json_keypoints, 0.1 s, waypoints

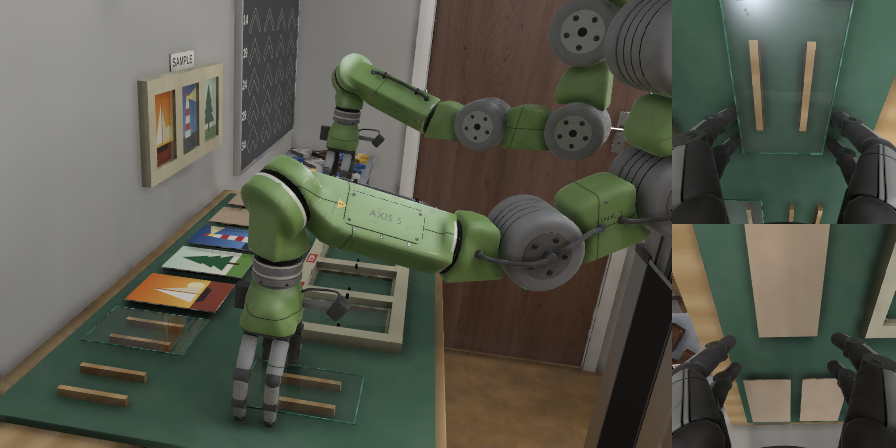R 522 -369 96, 7 0 -100, 0 100 0, 106, tips 18 -61 147, 18 61 147, -18 61 147, -18 -61 147. L 503 301 28, 3 0 -100, 1 100 0, 105, tips 18 61 147, 18 -61 147, -18 -61 146, -18 61 146. Base. Camera 352 924 489, 12 -93 -35, -99 -15 7
{"right": {"points": [513.6, -369.2, 215.7, 521.8, -431.9, 95.8, 521.8, -306.1, 96.1], "thumb": [18.4, -60.9, 146.6], "index": [18.4, 60.9, 146.9], "middle": [-18.4, 60.9, 146.9], "ring": [-18.4, -60.9, 146.9]}, "left": {"points": [498.6, 301.1, 148.3, 503.1, 363.8, 28.4, 502.0, 238.6, 28.2], "thumb": [18.4, 60.7, 146.8], "index": [18.4, -60.6, 147.1], "middle": [-18.4, -61.1, 146.4], "ring": [-18.4, 60.8, 146.3]}, "base": [0.0, 0.0, 0.000]}

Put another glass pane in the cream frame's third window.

{"right": {"points": [513.8, -369.1, 215.8, 522.0, -431.6, 95.9, 522.0, -306.1, 96.2], "thumb": [18.4, -60.6, 146.6], "index": [18.4, 61.3, 146.9], "middle": [-18.4, 61.3, 146.9], "ring": [-18.4, -61.2, 146.9]}, "left": {"points": [499.9, 301.4, 148.5, 502.6, 361.4, 28.4, 502.6, 240.8, 28.6], "thumb": [18.4, 56.2, 145.8], "index": [18.4, -58.6, 146.1], "middle": [-18.4, -56.2, 146.4], "ring": [-18.4, 56.0, 146.3]}, "base": [0.7, -0.2, 0.000]}
